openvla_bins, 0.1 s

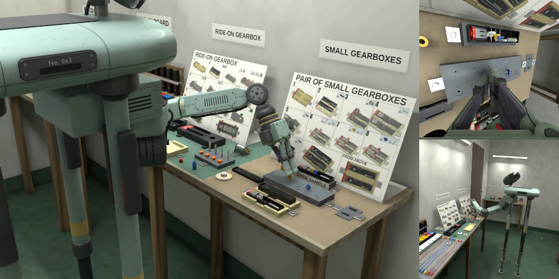R 239 91 1317, 37 93 -6, 53 -26 -81, 2. Base. Camera 628, -1 -93 -37

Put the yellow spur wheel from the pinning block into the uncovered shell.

123 126 120 141 147 134 0 128 128 128
